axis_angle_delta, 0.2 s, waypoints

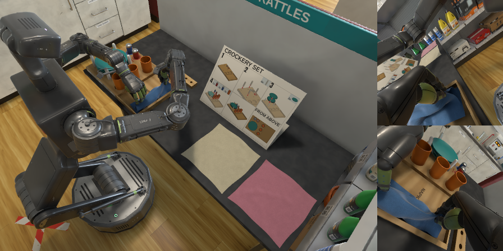R 500 8 861, 0 -8 -100, -6 99 -8, 0, tips 14 40 125, 21 52 126, 4 51 126, -13 47 121, -28 49 109. L 321 -19 866, 1 -23 -97, -7 97 -23, 0, tips 15 -39 125, 22 -49 125, 4 -49 126, -13 -47 122, -28 -49 109. Base. Camera 21 -759 1753, 37 44 -82, 76 -65 0

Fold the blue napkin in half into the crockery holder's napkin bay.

right position: 0.0 0.0 -0.2; rotation: -1.00 0.05 -0.01 0.7; thumb: 0.2 1.4 -0.5; index: -0.1 -1.0 -0.4; middle: 0.0 -0.5 -0.3; ring: 0.0 0.0 0.0; little: 0.1 0.0 0.0
left position: 0.0 0.2 -0.1; rotation: -0.47 -0.87 0.15 0.3; gripper: 0.0; thumb: 0.1 -1.4 -0.4; index: -0.2 0.8 -0.3; middle: 0.1 0.4 -0.2; ring: 0.0 0.0 0.0; little: 0.0 0.0 0.0
base: 0.0 0.0 0.0
